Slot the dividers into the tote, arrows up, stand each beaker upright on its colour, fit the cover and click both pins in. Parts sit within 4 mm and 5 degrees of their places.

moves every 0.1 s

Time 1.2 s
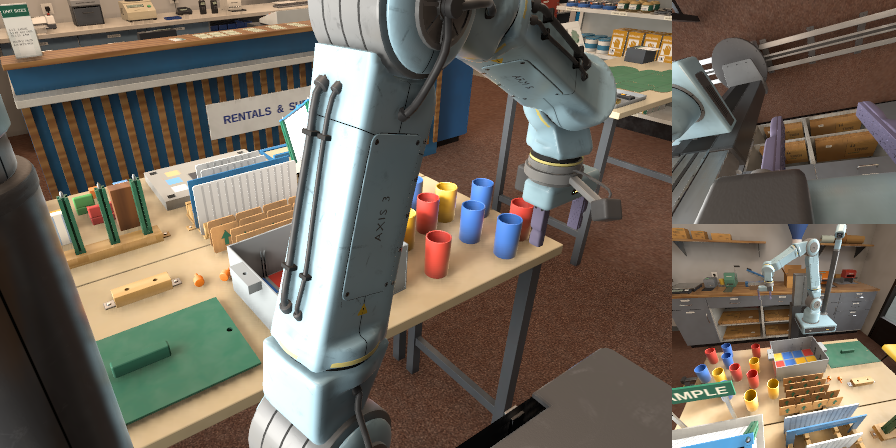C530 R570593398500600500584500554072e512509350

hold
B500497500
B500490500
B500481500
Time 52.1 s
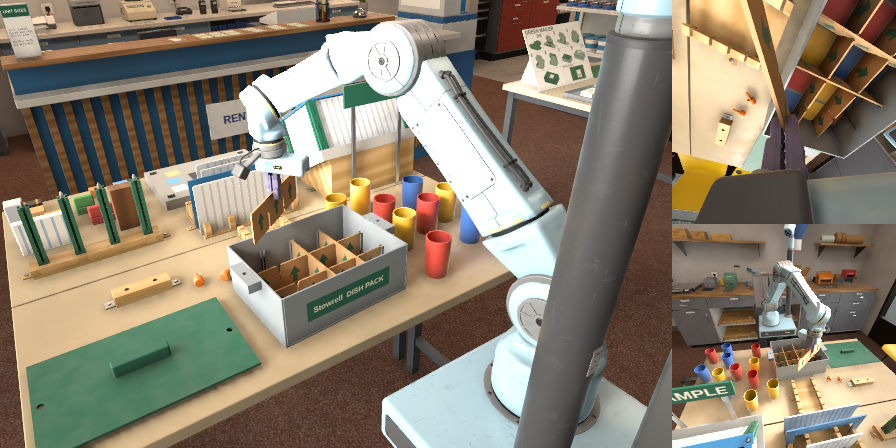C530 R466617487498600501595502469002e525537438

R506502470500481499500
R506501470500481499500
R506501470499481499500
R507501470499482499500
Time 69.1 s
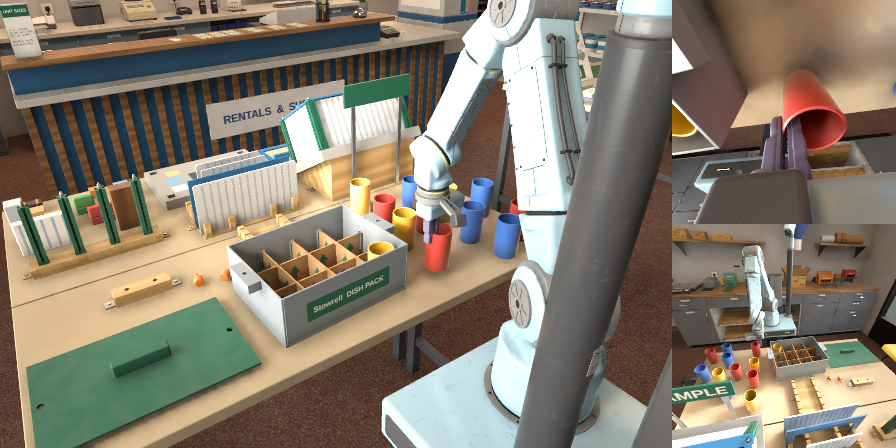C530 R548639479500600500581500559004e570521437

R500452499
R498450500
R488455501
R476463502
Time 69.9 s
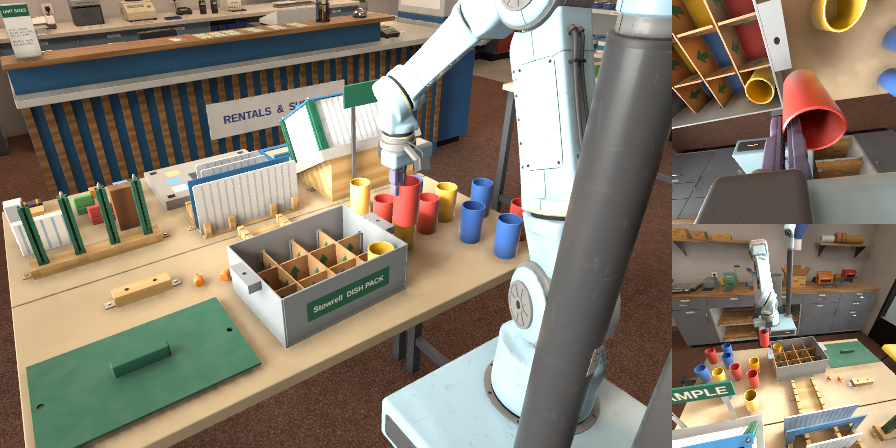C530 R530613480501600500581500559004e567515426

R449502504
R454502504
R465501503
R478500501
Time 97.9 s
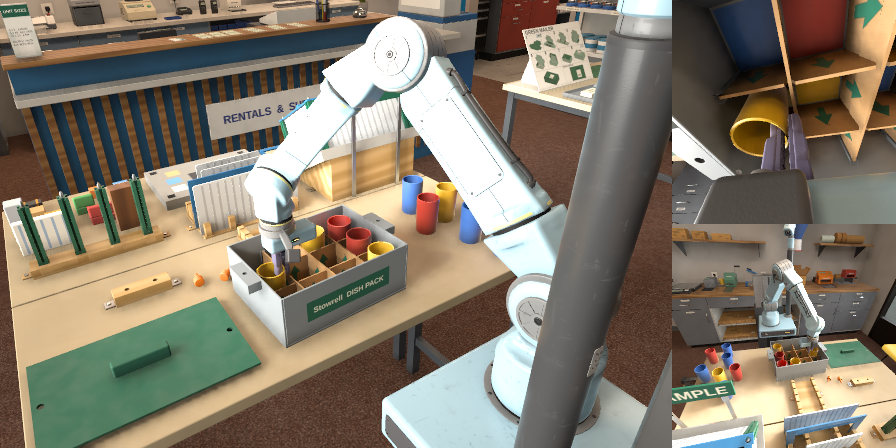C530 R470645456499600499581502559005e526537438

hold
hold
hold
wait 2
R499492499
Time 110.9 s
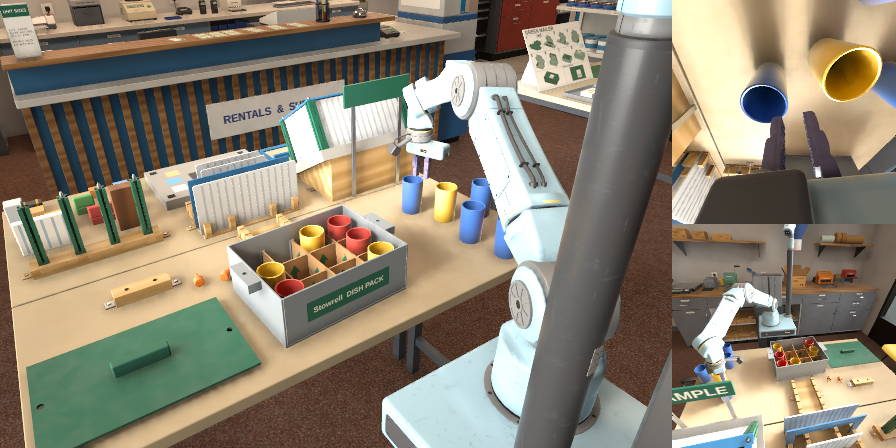C530 R553636553500600499578500437020e567560475

R506503509
hold
R500500500
hold
R500501500
R499506499
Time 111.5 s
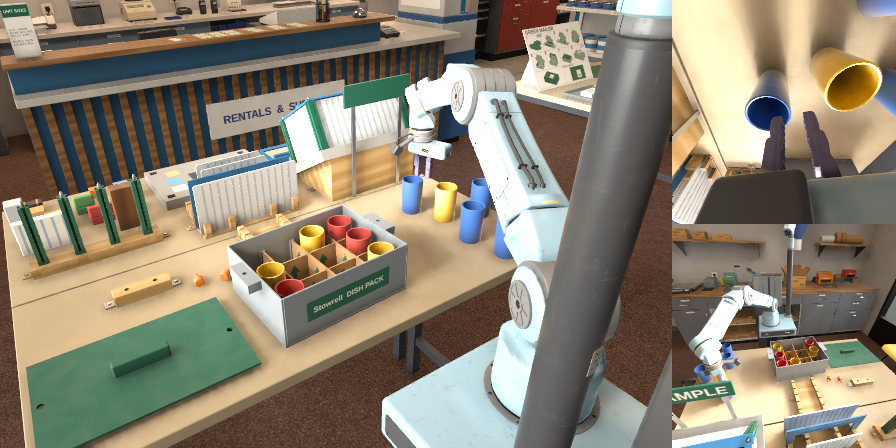C530 R554637554500600500578500437020e567563477

R499512499
R500517500
R501518500
R501515499
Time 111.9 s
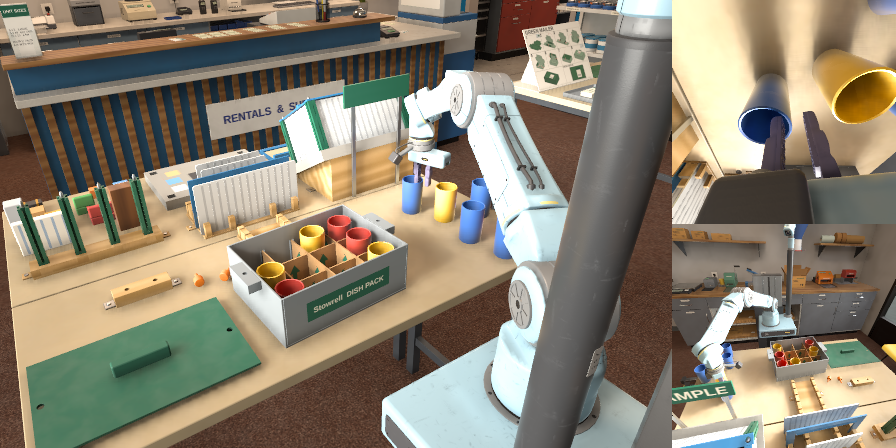C530 R554644554500600500578500437020e567566478

R501511498
R501506499
hold
hold
R500500500500500500480
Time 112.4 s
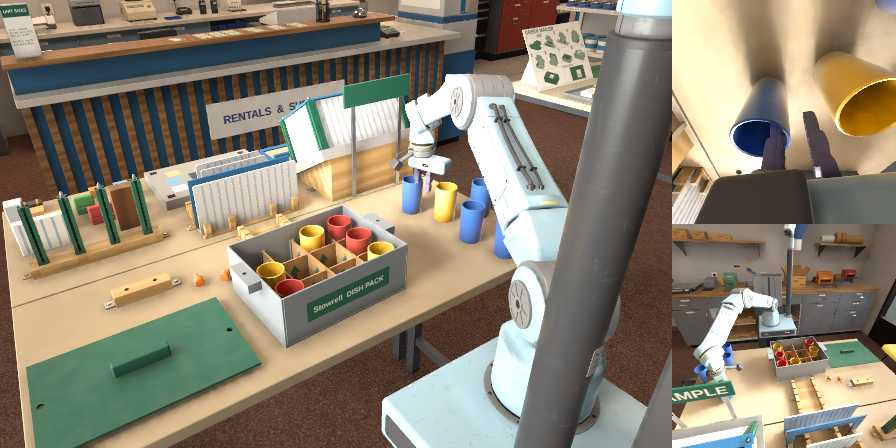C530 R554647553500600500578500437020e567566478

hold
hold
hold
hold
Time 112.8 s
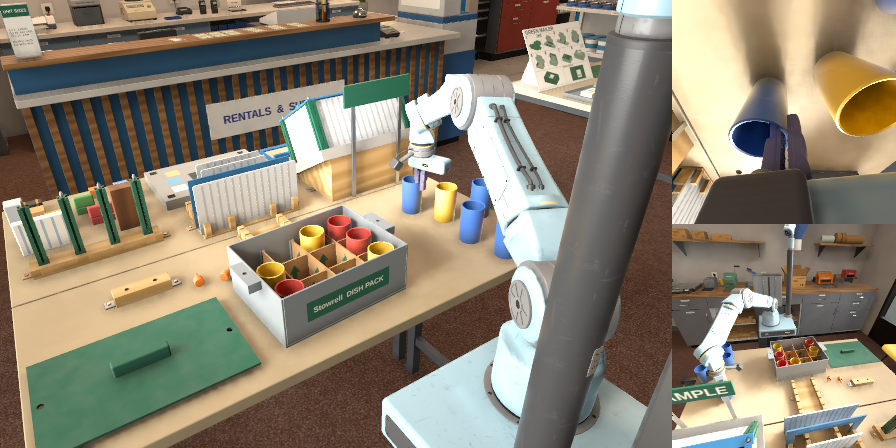C530 R554647554500600500578500437004e567566478

hold
hold
hold
R500492500
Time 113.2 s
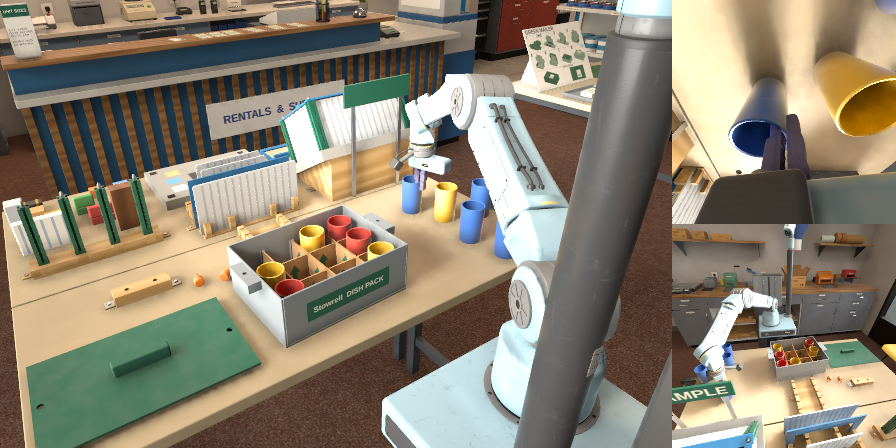C530 R554647554500600500578500437003e568566478

R500483499
R499469499
R497459497e502481491
R487458489
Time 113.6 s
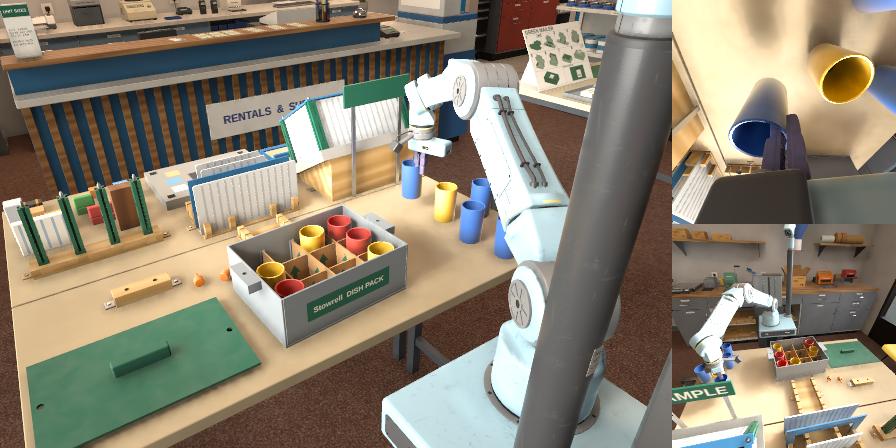C530 R553632552500600500578500437003e568561475

R477463480
R467470473
R465474470
R464477469
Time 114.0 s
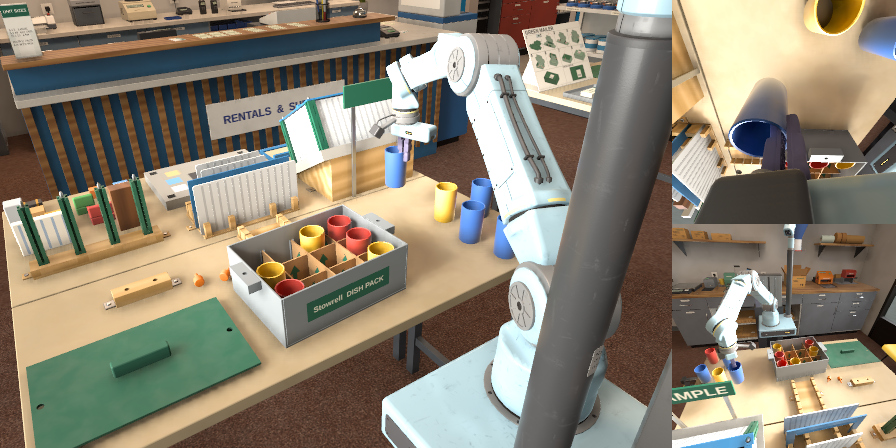C530 R541621542500600500578500437003e562547466

R464479469500498500500
R462484468500494500500
R460490467500490500500
R460496466500487500500
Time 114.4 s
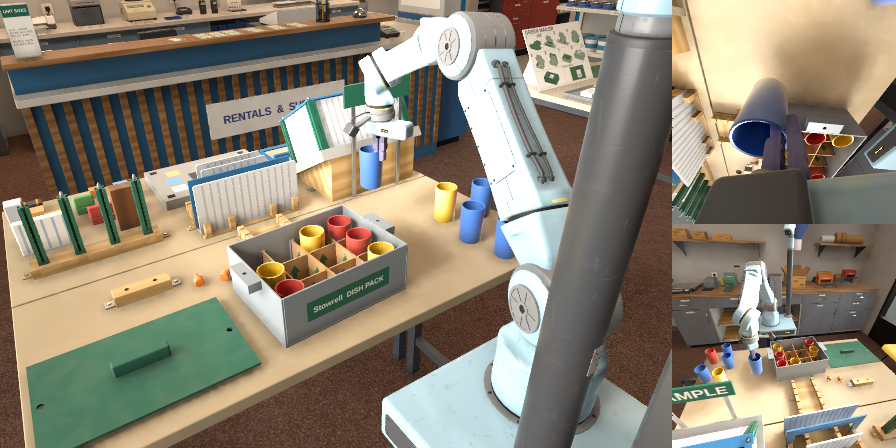C530 R525614527500600500583500444003e556537456

R460499466500484500500e490488484
R460500466500483500500
R460501466499483500500
R459500466500483500500
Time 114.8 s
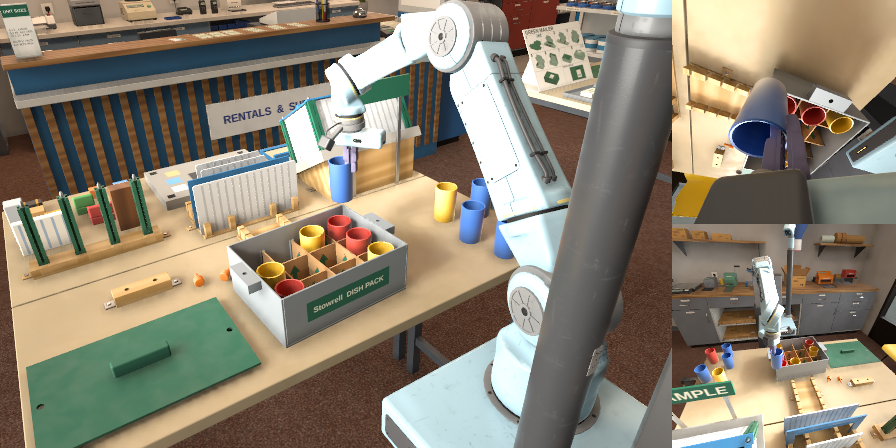C530 R505614510500600500595500469003e550533449

R460501467500483500500
R460501466500483501500
R460500466500483501500
R460500465500483500500
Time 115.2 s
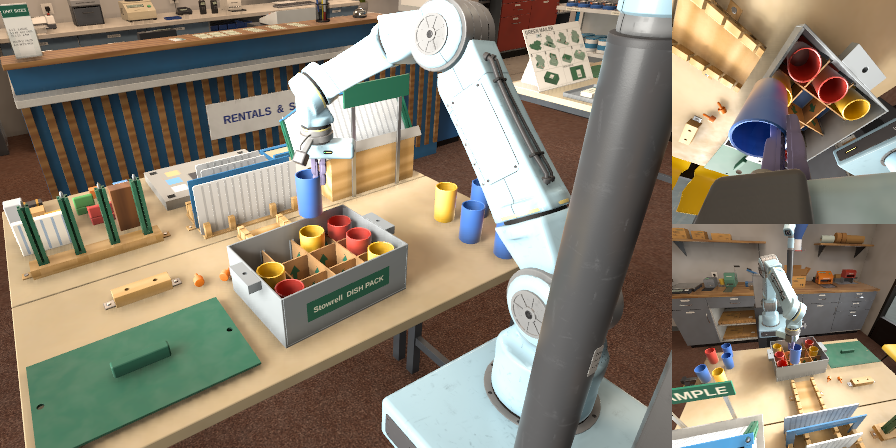C530 R490614496500600500600500492003e544531444

R460501466500483500500
R460501467499483500500
R460500467500483500500e482505495
R461500467500484500500
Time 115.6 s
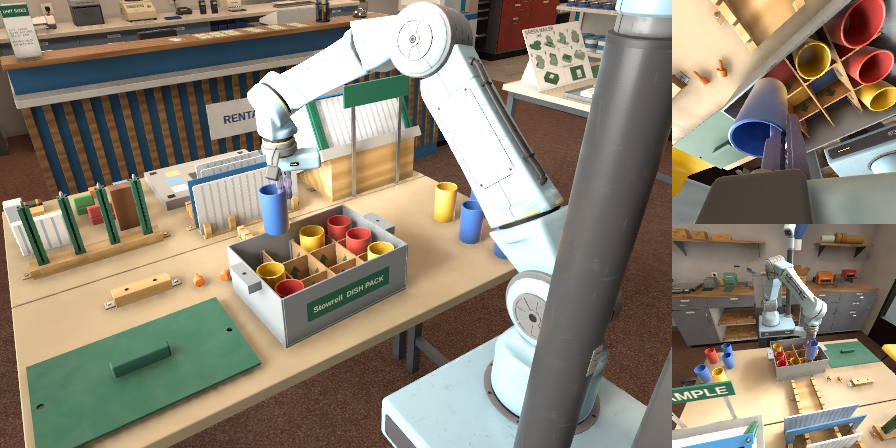C530 R470614479500600500598500521003e535532440

R463500468500485500500
R472501476500489500500
R483500486500493501500
R492500494500496501500
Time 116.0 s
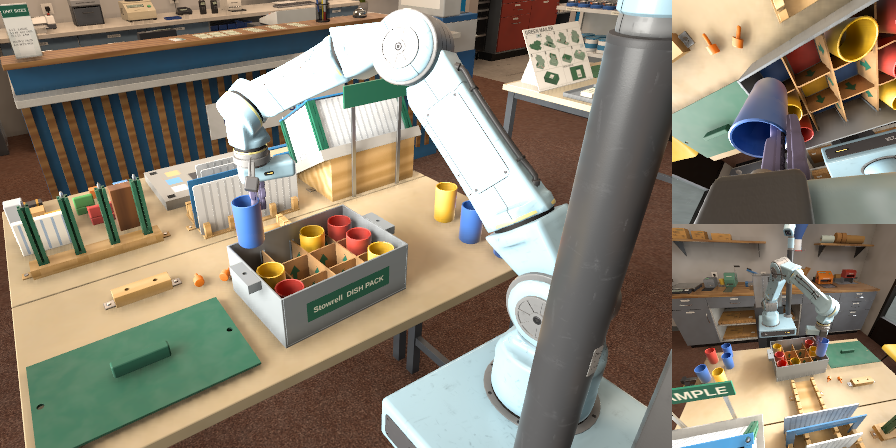C530 R460615470500600500594500535003e529534437

R497500498
hold
hold
hold
R502500501499500501500
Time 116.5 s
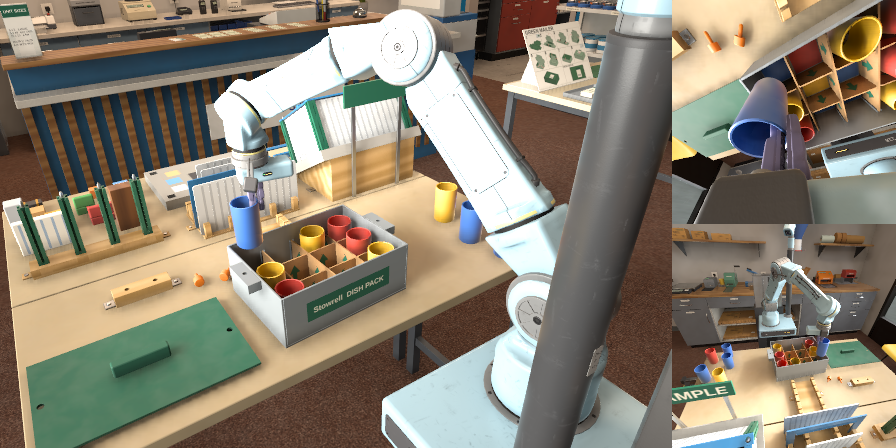C530 R459615470500600500593500536003e528534437

R504502501
R503505501499500501500
R501510500
R501518500
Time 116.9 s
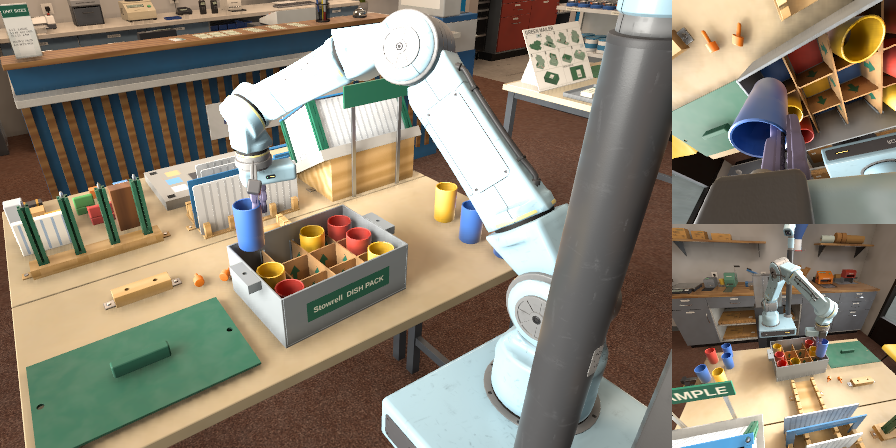C530 R460616470498600499593502536003e529535438

R500526500
R499532500
R500537499
R500537500
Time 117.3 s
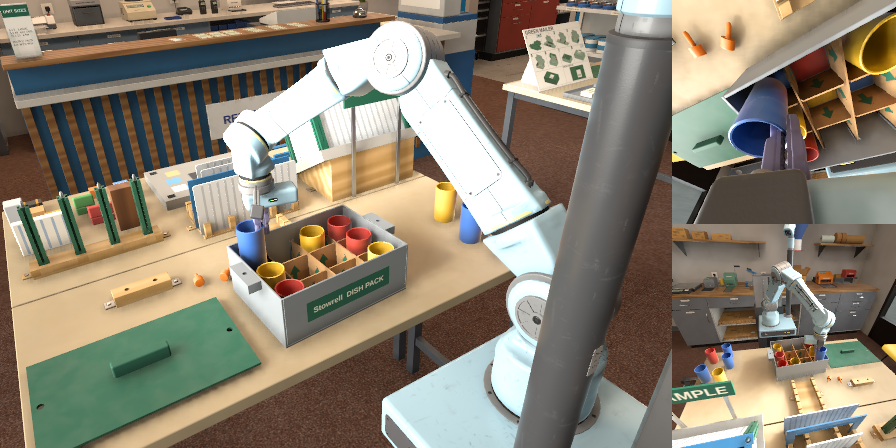C530 R460629470499600499593502536003e526540441

R500535500
R500527500
R500518500e497510507
R500511500
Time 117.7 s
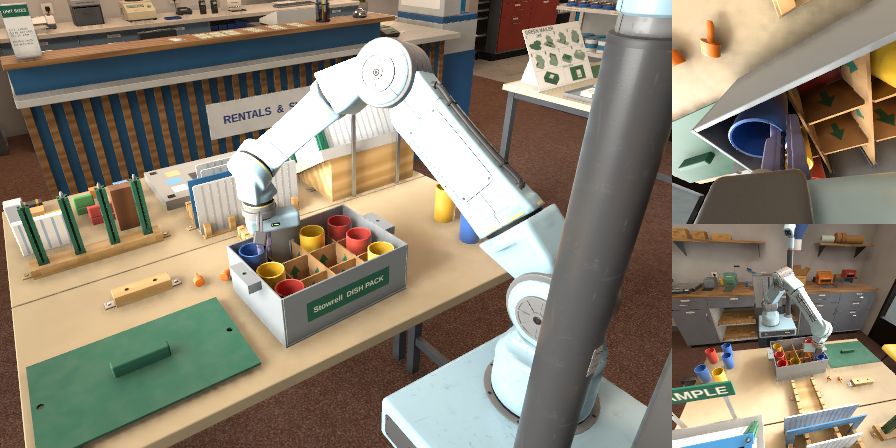C530 R460643470499600499593502536003e523545445

R500507500
R501503500
hold
hold
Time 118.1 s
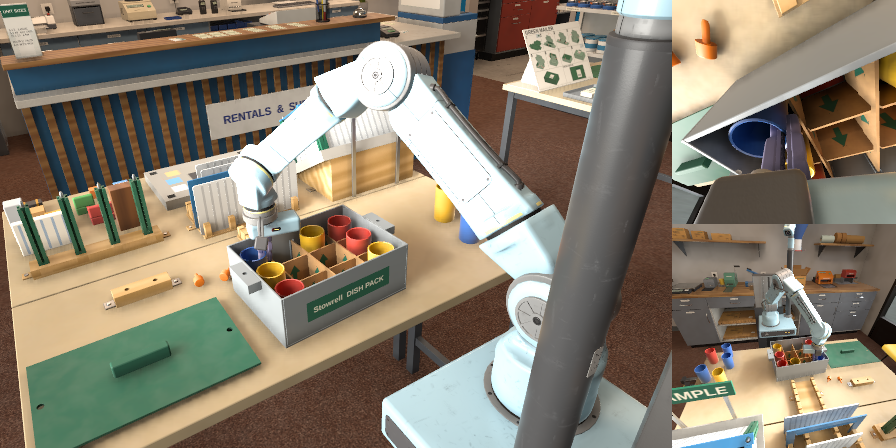C530 R460645470498600499593502536003e522546445

R500501500500500499510
R500501500500500499503
hold
hold
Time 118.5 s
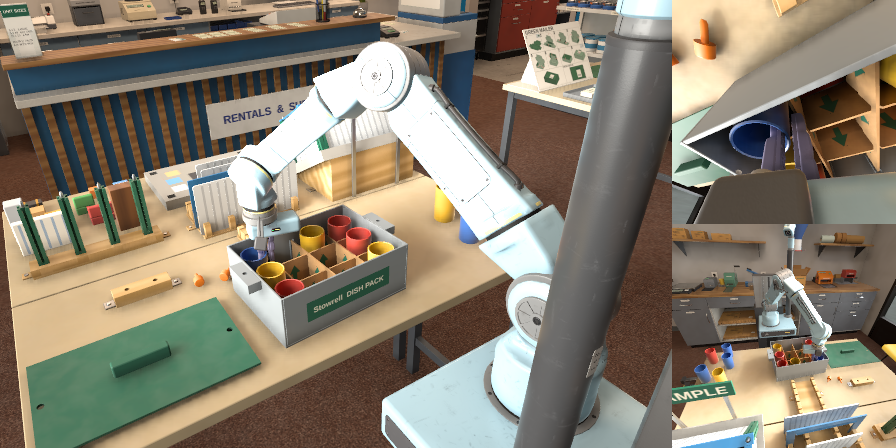C530 R460646470499600499593502536008e522546445

hold
hold
hold
R499492500
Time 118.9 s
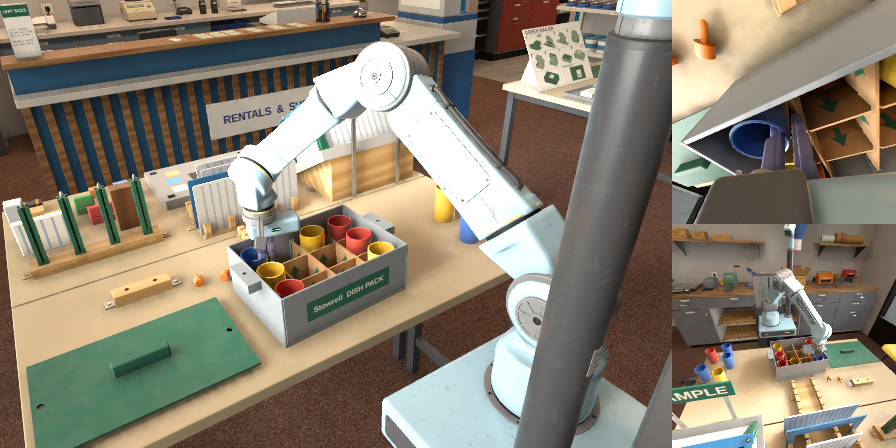C530 R460646470499600499593501536008e522546445

R499483500
R504471501
R512465504500500500505
R528476510
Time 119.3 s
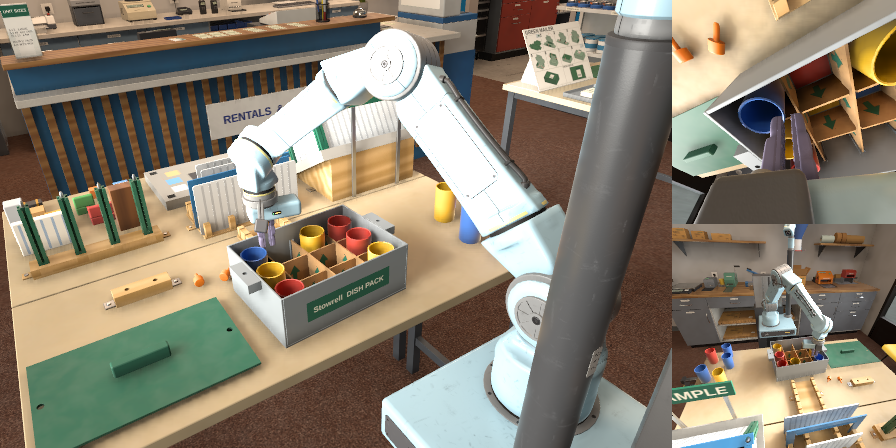C530 R461636471499600499593501536008e527540443

R542492515500500500504
R550500519
R550500518
R550500518e533489506
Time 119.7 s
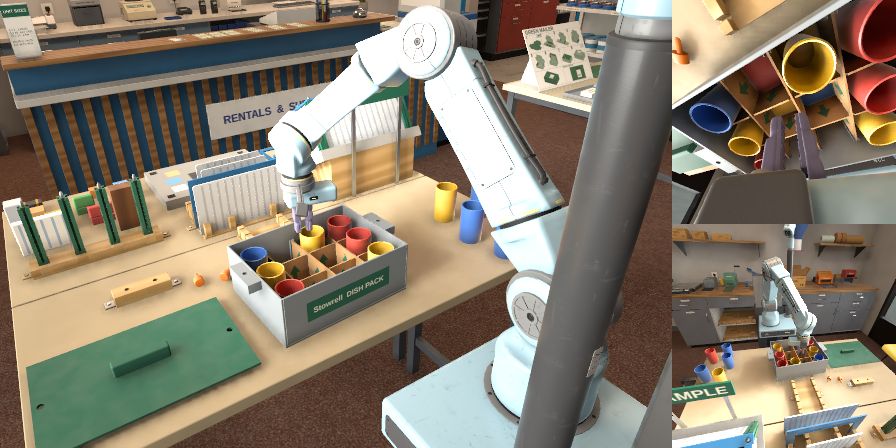C530 R482632479499600499593502536012e540534444

R550500518e532491506
R550500518e530492504
R549500518500500499503e528493503
R550500519
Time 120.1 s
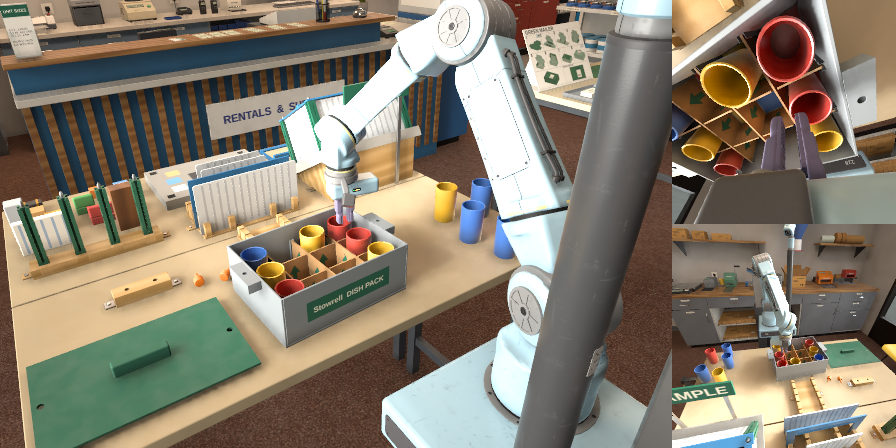C530 R504632487499600500593501536013e553530446

R549500518500500499504
R550499518
R550500518
R550500519
